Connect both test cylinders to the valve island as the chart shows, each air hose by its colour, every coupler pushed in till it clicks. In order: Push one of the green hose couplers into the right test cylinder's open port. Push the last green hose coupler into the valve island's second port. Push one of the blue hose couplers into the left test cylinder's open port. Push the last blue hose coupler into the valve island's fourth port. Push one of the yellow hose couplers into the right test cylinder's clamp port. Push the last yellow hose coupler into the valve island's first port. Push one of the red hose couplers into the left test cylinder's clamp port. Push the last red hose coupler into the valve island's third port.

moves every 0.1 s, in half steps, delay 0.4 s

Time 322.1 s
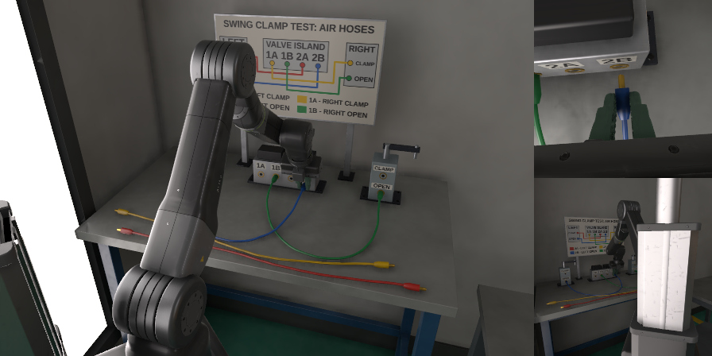C530 R526669532513591540595500470015e480556449

R505498515
R507498516503500499500
R507498516
R506498517
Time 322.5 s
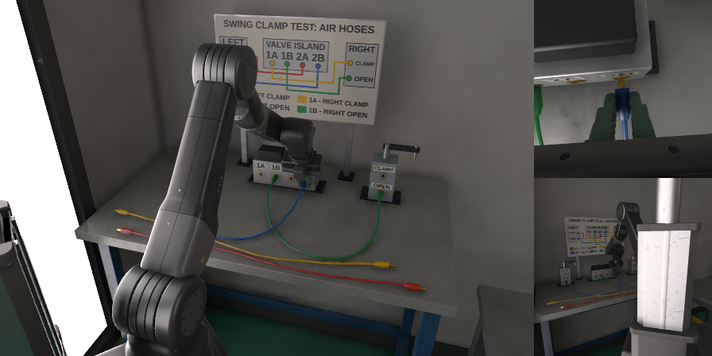C530 R527669535512591539595500470014e480558450

R508498518
hold
R504498510
hold
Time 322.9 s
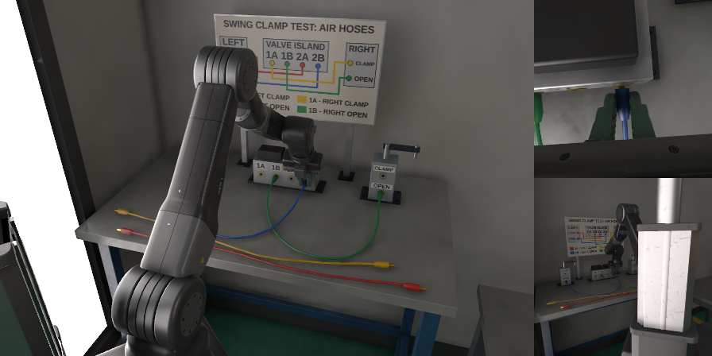C530 R527669537512591539595500470014e481559452

hold
R502498505
R500498500503500499516
R501498498
R501498498503500499500
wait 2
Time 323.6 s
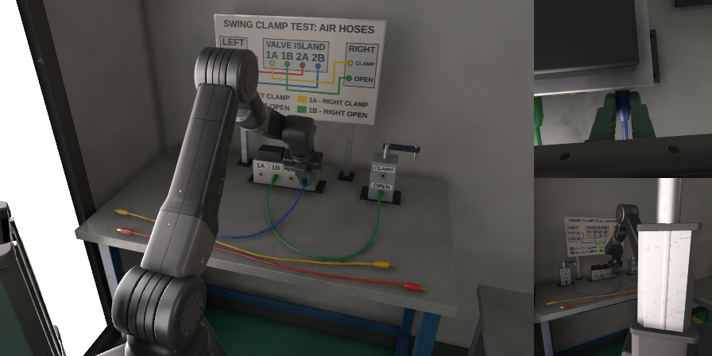C530 R527669537512591539595500470014e481559452

hold
R500494496
R496482488
R493468475
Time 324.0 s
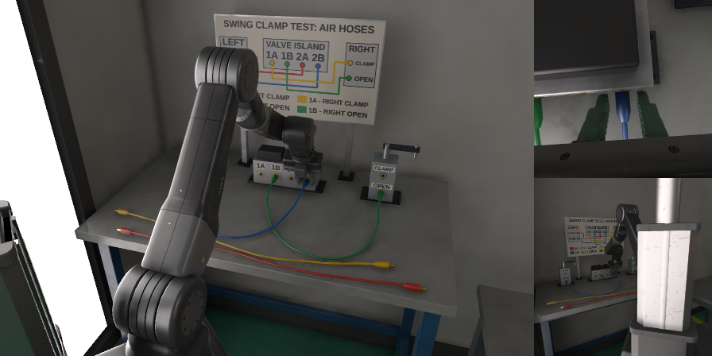C530 R527669537513591540595500470030e481559452

R491456464500508500500
R492448456500518500500
R499448445500528500500
R507452436500532500500
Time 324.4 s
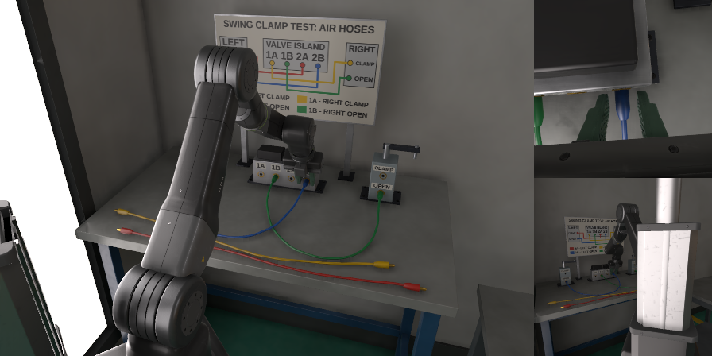C530 R527667536513591540595500470030e480556449

R516460429500534500500
R522468425500536500505
R527476423500536500500
R532484422500536500500
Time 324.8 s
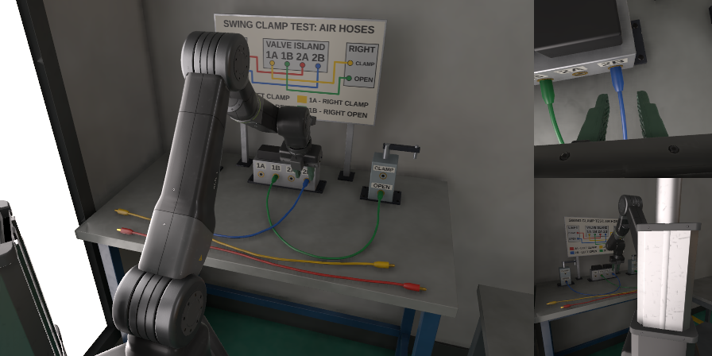C530 R526656526519591538590500456030e476547439

R536492422500536500500
R536498422498536499503
R536502422498536499500
R538506423500536500500
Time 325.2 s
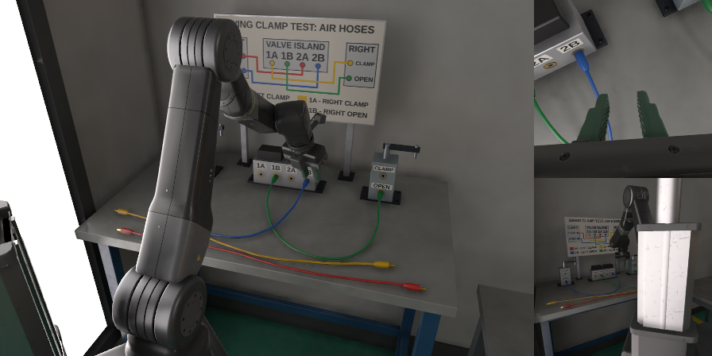C530 R531650509528591532575500433030e474541429

R540510423501536498500
R538512423500536500500
R537514425500536500500
R539516425498536499500
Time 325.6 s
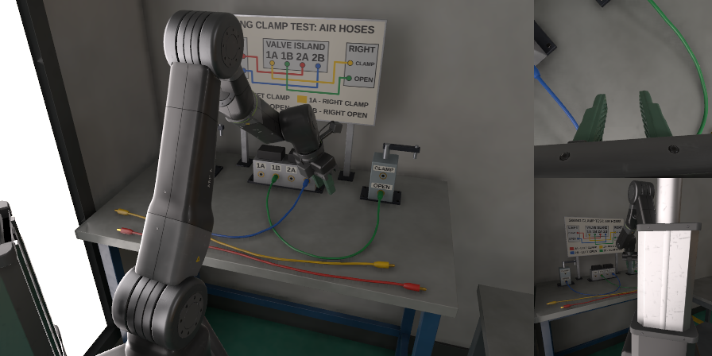C530 R540650493535591523554500416033e476538423

R540522428498536499500
R540524430500534500505
R536528433500534500500
R534528438501532498503
